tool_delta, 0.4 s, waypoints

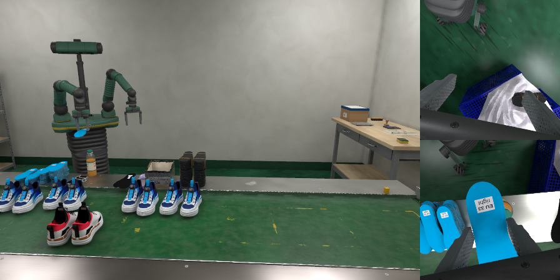R -934 428 1993, 1 100 0, 100 -1 8, 56. L -662 455 2367, 0 100 0, 84 0 54, 110. Base. Camera 1560, 0 25 97, 100 0 0

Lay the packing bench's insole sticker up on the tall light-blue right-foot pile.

R502503499500500500497 L500503501500500500500 B500501500
